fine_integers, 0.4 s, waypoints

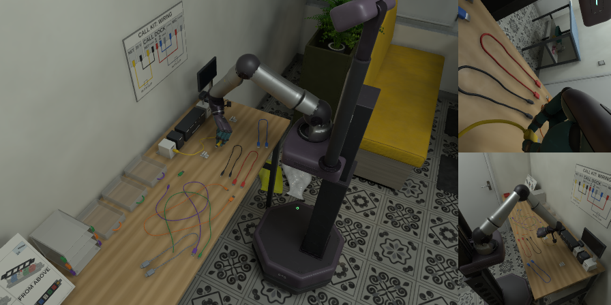R 474 102 908, 11 48 -87, -96 26 2, 3, tips 15 34 124, 16 58 126, 7 45 63, -11 43 56, -22 42 51. Base. Camera -140 1181 2112, 32 -62 -72, -88 -47 0
47355,10223,90796,-16340,21565,4579,293,1509,3362,12419,1605,5806,12579,675,4504,6257,-1055,4261,5573,-2205,4196,5105,0,0,0

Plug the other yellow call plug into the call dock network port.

52023,9096,91147,-9574,24720,2779,0,1617,4363,12116,1822,4750,12178,673,4511,6256,-1078,4288,5537,-2162,4193,5106,-9,13,0
